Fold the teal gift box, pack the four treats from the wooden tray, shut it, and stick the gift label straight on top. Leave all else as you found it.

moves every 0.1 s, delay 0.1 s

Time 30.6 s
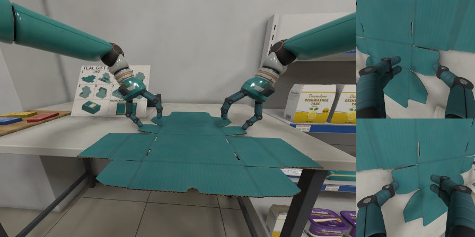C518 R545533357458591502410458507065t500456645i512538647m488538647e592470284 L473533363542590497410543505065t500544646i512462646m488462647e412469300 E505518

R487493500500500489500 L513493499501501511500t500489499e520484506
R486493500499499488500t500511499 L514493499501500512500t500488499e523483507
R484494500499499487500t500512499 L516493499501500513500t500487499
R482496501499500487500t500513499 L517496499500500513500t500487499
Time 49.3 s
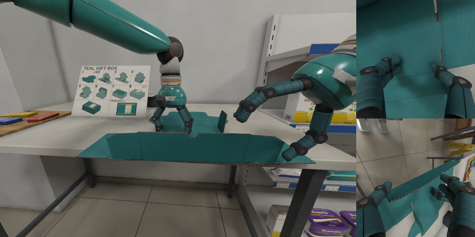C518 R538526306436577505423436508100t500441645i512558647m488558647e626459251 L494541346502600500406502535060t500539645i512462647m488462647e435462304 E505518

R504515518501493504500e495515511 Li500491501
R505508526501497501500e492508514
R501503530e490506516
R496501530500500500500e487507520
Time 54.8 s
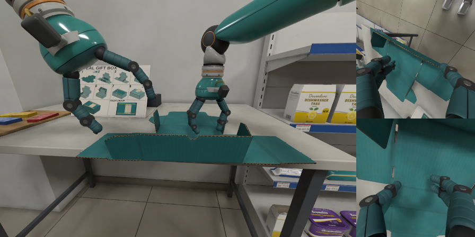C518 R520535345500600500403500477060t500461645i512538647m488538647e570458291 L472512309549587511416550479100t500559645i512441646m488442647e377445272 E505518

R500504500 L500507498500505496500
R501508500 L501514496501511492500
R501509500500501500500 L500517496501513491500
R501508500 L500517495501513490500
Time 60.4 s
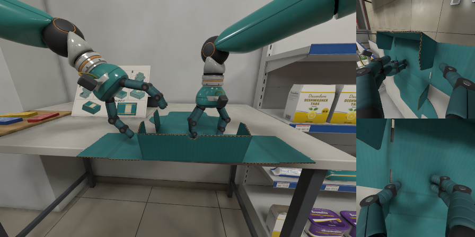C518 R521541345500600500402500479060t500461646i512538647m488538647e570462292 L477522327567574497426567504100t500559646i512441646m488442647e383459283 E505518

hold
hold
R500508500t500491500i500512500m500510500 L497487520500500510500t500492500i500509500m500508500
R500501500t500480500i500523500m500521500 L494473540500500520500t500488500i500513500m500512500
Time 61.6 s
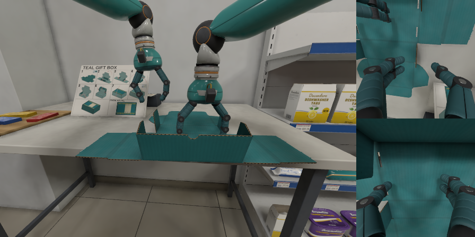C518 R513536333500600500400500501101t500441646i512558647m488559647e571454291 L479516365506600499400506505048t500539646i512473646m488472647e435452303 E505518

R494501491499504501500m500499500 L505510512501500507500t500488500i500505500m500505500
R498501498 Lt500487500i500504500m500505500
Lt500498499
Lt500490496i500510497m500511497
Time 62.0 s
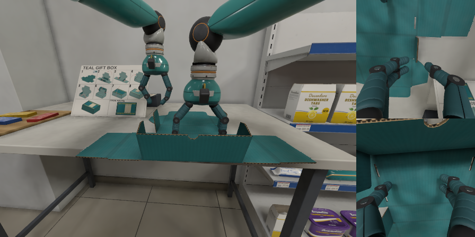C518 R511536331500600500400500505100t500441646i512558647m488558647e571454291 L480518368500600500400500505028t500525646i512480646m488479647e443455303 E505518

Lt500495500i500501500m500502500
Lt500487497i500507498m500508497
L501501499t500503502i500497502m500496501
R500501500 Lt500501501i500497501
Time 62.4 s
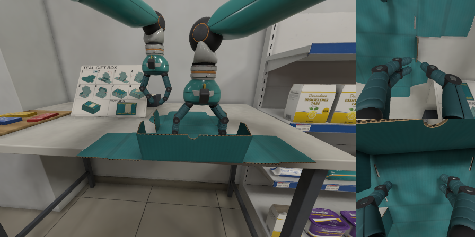C518 R511536331499600500400499504100t500441646i512558647m488558647e571454291 L480518368500600500400500505014t500517644i512485645m488486645e443455303 E505518

L500501499
hold
hold
R501510500 L499515499t500499500i500501500m500501500
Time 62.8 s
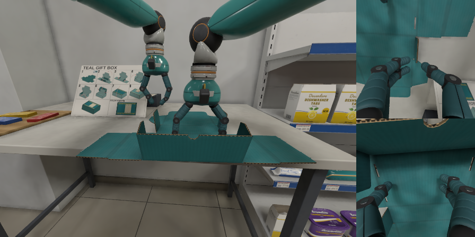C518 R512536331499600500400499504100t500441646i512558647m488558647e571454291 L480518368500600500400500505022t500520645i512481646m488481646e443455303 E505518

R502518500 L498528498t500495500i500505500m500504500
R501518500 L499526499
R500512500 L501514500t500495500i500505500m500504500
R501513500 L502512500t500495500i500505500m500504500
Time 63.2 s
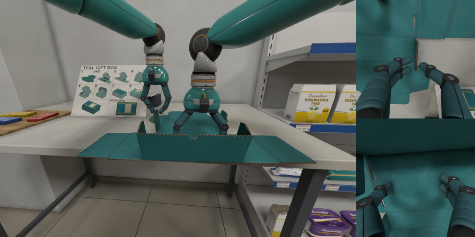C518 R512541331500600500400500505101t500439645i512558647m488558646e570457291 L480527368500600500400500505013t500515645i512485646m488485646e442459304 E505518

R502516500 L502512501t500495500i500505500m500504500
R502517500 L502507502t500495500i500505500m500504500
Rt500503501i500501500 L501503502t500495500i500505500m500505500
Rt500504501 Lt500495500i500505500m500505500
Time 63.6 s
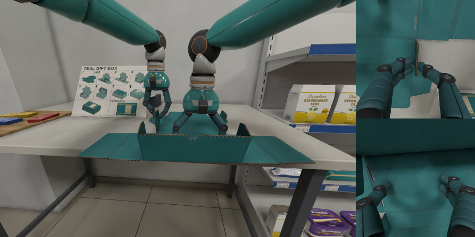C518 R511542331500600500400500505102t500438645i512557646m488557646e570458292 L480530368500600500400500505002t500510645i512491647m488489646e443462304 E505518

Rt500505501 Lt500500501i500505500m500505500
Ri500502501 Lt500501500i500500499m500505500
Rt500506502 Lt500492496i500506497m500504498
Lt500478488i500514492m500512493
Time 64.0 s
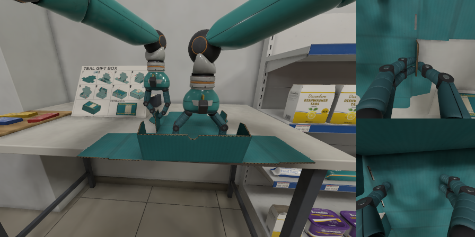C518 R511541331500600500400500505102t500439645i512558646m488558646e570458292 L480530368500600500400500505000t500510646i512493646m488493647e443461304 E505518

Rt500506502m500500501 Lt500468480i500523488m500521488
R502517500t500506502 Lt500468478i500525486m500524486
Rt500507502 Lt500470479
hold
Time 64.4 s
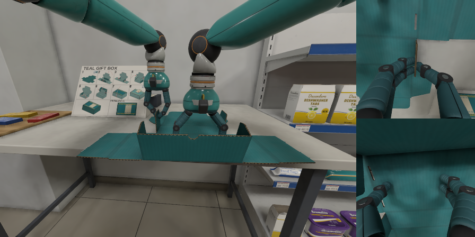C518 R512541331500600500400500505101t500439645i512558647m488558647e570458292 L480530367500600500400500505000t500506645i512493646m488493646e442462304 E505518

Rt500507502
hold
Rt500508502
hold
L499499504
Rt500508502 L499499505
Ri500502500
Rt500509501
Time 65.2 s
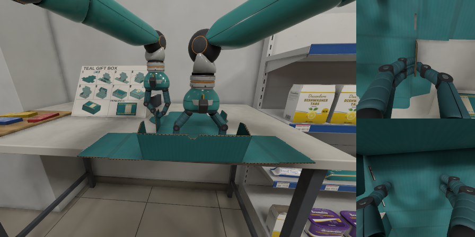C518 R512541332501600500400501505101t500440645i512559647m488559647e570458292 L480530368500600500400500505000t500506645i512493646m488493646e443462304 E505518

hold
Ri500501500
Rt500509502m500498501 L499497501
L499493495
L499491490
Rm500497501 L499490487e483482498
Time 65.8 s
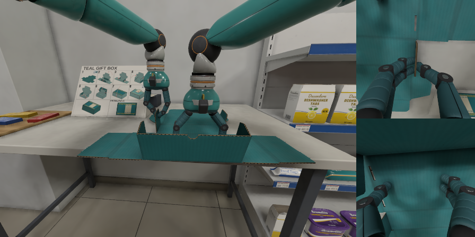C518 R512541331501600500400501505101t500440645i512559646m488559647e570457292 L480529366500600500400500505000t500506645i512493646m488493646e438459304 E505518

R501517500499500501500 L499490485
Ri500500501 L500491484
R502518500t500510502m500496501 L500493483
Ri500499501 L501494482i500527485m500522488
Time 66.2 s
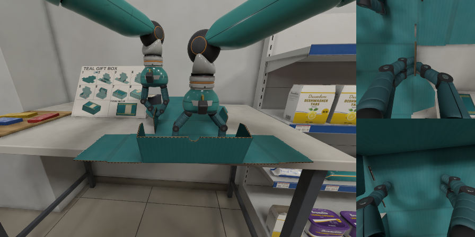C518 R511542331501600500400501504102t500440645i512560647m488560646e570458292 L479527359500600501400500505000t500506645i512492647m488494645e431453303 E505518

Ri500498500m500495501 L502496482
Rt500507501m500496501 L503498482
Rt500509501i500494501m500493501 L503500482i500529483m500521489
Rt500513501i500490502m500490502 L503502481
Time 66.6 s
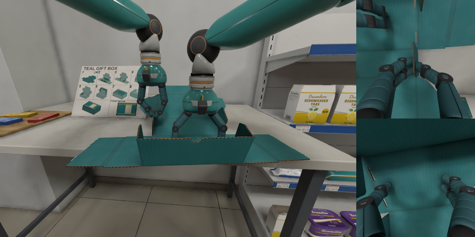C518 R511542331501600500400501504102t500440645i512560646m488560646e570458292 L479526352500600502400499504000t500506645i512491648m488495644e425450301 E505518

L503506481e493495498
Rt500511501i500492501m500491501 L502510481t500471480i500530481m500520490e494496498
Rm500492501 L502514482
Rt500510501i500493501 L501517483
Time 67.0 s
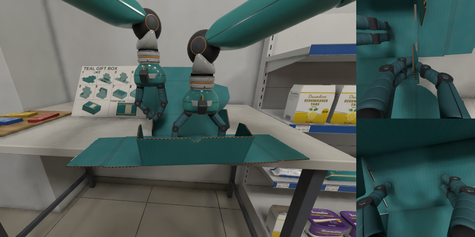C518 R511542331500600500400500505102t500440645i512560646m488559646e570458292 L479527346500600503400500504000t500506644i512490648m488495644e421447300 E505518

Rt500508501i500494501m500493501 L501518485t500472481i500532479
Rt500506501i500495501m500495501
Rt500505502i500496501m500496501 L500513497t500473483i500534479
Rt500504502i500497501
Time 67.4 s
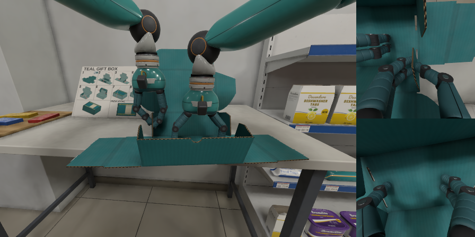C518 R511542331500600500400500505102t500440644i512559646m488559646e570458292 L479529342500600503400500504000t500505643i512489649m488494644e420448300 E505518

Ri500498501m500497501 Lt500472481i500530482m500522488
R505506501t500503501m500498501
R505480501t500499501i500502501m500502501e508485497 L500511499
R505452501t500492501i500506501m500506501e510470494
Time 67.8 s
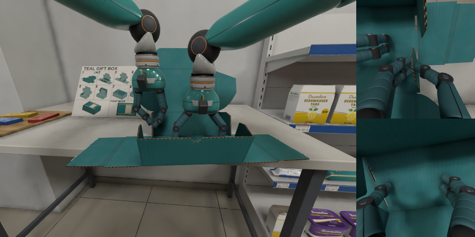C518 R512539331501600499400501505100t500442646i512559647m488559647e571455291 L479528341501600502400500504000t500505643i512488649m488494644e420447300 E505518

R505433502501502502500t500489500i500509500m500509500e514463490
R513440499502506505500e524470487
R529457498503514510500e546476478
R542474498504521515500
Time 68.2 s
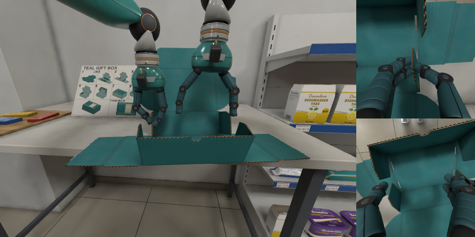C518 R519513331492600504402492516119t500431646i512568647m488567647e583441285 L479528341501600502400501504000t500505643i512488649m488494644e420447300 E505518

R547486497505525517500m500501500
R546491497505525518500
R543496497502525518500
R538500499498525517500e539507465
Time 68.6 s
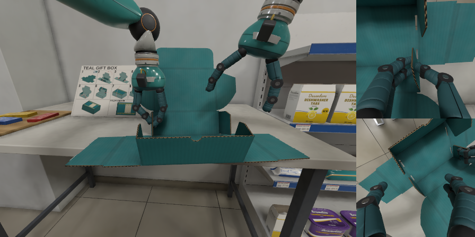C518 R538508329470594518420465549120t500431646i512568647m488568647e610442268 L479528341501600502400500504000t500505643i512488649m488494644e419447300 E505518

R529506501491523517500e524508477
R520511503486521517500
R514514505483519517500
R511515506481518517500
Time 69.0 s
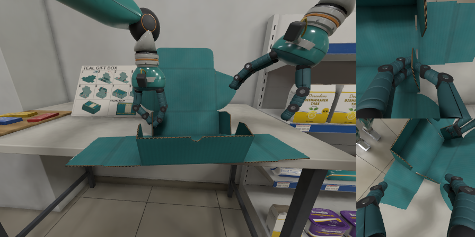C518 R547511330452587514451460578120t500431646i512568647m488568647e618447261 L479528341501600502400500504000t500505643i512488649m488494644e420447300 E505518

R510517505480517517500
R509516505480517517500
R509516505480517517500
R509517505480517517500
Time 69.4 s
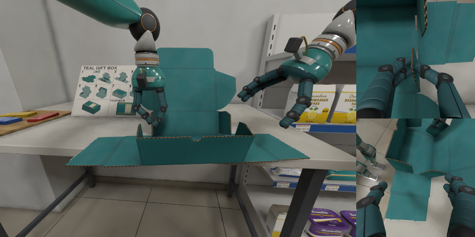C518 R551518331433574504483479596120t500431646i512568647m488568647e619456262 L479528341500600502400500504000t500505643i512488649m488494644e420447300 E505518

R510517504481517516500e504528499
R508514504484515514500e505529495
R505509502491508508500e503518497
R501503501e501506499
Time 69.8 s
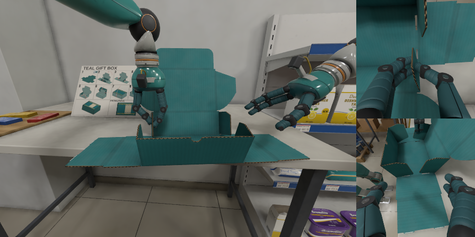C518 R554523332421561504505500600120t500431646i512568647m488568647e620467261 L479528341500600502400500504000t500505643i512488649m488494644e420447300 E505518

hold
hold
Rt500499500m500501500
Rt500493497i500508497m500508497
Rt500481491i500520492m500519492
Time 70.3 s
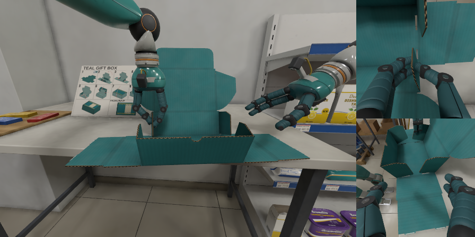C518 R554523332421561504505500600123t500429645i512569647m488570646e621467261 L479528341500600502400500504000t500505643i512488649m488494644e420447300 E505518

Rt500473484i500529485m500528485
Rt500475483i500527484m500527484
Rt500484487
hold
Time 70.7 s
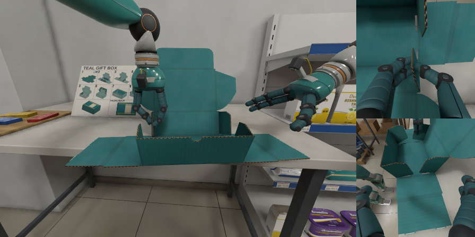C518 R554523332421561504505500600126t500401628i512599631m488599631e621467261 L479528341500600502400500504000t500505643i512488649m488494644e420447300 E505518

hold
hold
R494505502500498500500 L499512496501500501500
R487509504500495500500e492514510 L499512494504499501500
R485511504500494500500e490520511 L498512494506499501500
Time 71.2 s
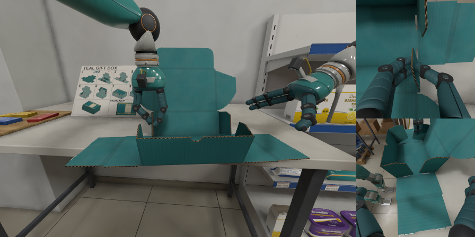C518 R552524332421561502502500600126t500399626i512602629m488602629e619470263 L479529341500600505400500503000t500505643i512488649m488494644e418446299 E505518

R485511504500495500500e490518511 L498512494506499501500
R486510504500496500500e490512510 L498512494506498501500
R486511502499497500500 L498512494506498501500
R486509502 L497512495506498501500
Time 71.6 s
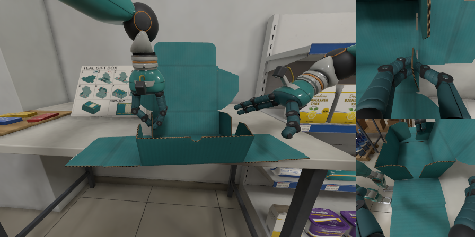C518 R545528334421561496495500600126t500399626i512602629m488602629e615476267 L479530339500598518400499500000t500505643i512489648m488494644e416443298 E505518

R486510500 L497513494505498501500e501499500
R486510499 L497513495506499501500e502498500
R487509500 L497512496506499501500t500473482i500529484
R492505501 L497511497
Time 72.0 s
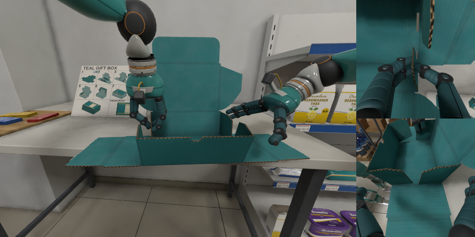C518 R539532333421561495494500600126t500399626i512602629m488602629e613478269 L478531337499595530400499498000t500504643i512489648m488493644e416441297 E505518

R497502501 L498510499499499501500
hold
hold
L497509500
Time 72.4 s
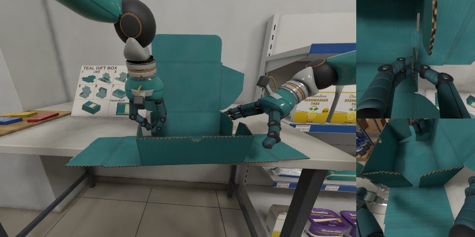C518 R538533333421561495494500600126t500399626i512602629m488602629e612478269 L478531337499595532400499498000t500504643i512489648m488493644e416441297 E505518

hold
hold
R500500502
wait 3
R491505501
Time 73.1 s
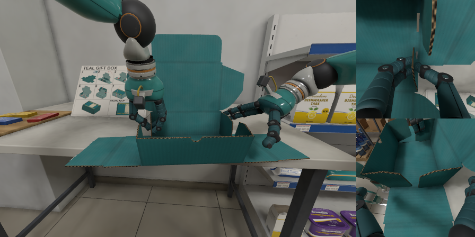C518 R538533333421561495494500600126t500399626i512602629m488602629e612478269 L478531337499595532400499498000t500504643i512489648m488493644e416441297 E505518

R483510500500499500500
R481512500
R482510500
R489506501
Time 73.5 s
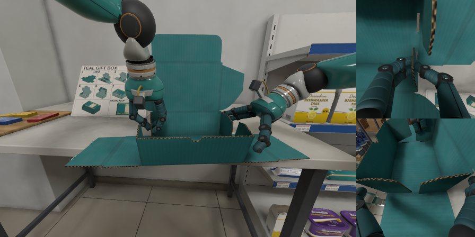C518 R531536333421561495493500600126t500399626i512602629m488602629e609481271 L478531337499595532400499498000t500504643i512489648m488493644e416441297 E505518

Lm500524487
Rt500498499
hold
Rt500499500m500495503
Rm500487508
Rm500487508
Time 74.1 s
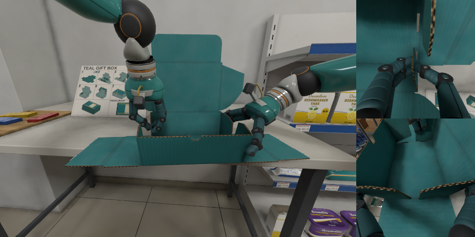C518 R530537333421561495494500600126t500397625i512602629m488599631e609481272 L478531337499595532400499498000t500504643i512489648m488493644e416441297 E505518

Rm500488508
Rm500489508
Rt500501500m500491506
Rt500506505i500495504m500496502
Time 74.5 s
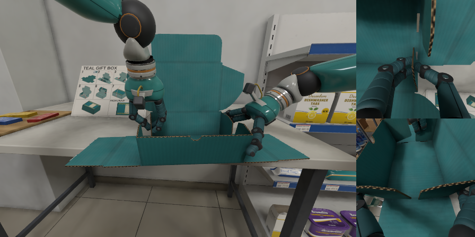C518 R530537333421561495494500600126t500397625i512602629m488587639e609481272 L478531337499595532400499498000t500504643i512489648m488493644e416441297 E505518

Rt500513509i500490507m500493502
Rt500518512i500486510m500488504
Rm500488505
Rt500513507i500488506m500485506
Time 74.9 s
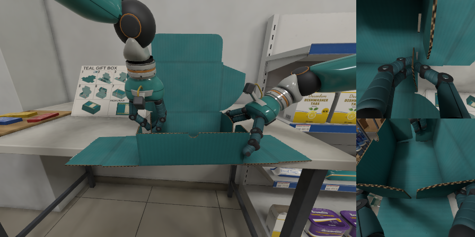C518 R530537333421561495493500600126t500409633i512593635m488580641e609481272 L478532337499595532400499498000t500504643i512489648m488493644e416441297 E505518

Rt500511506i500490505m500486506
R499502502t500514508i500488505m500482507
Rt500514508i500492503m500482507
Ri500494503
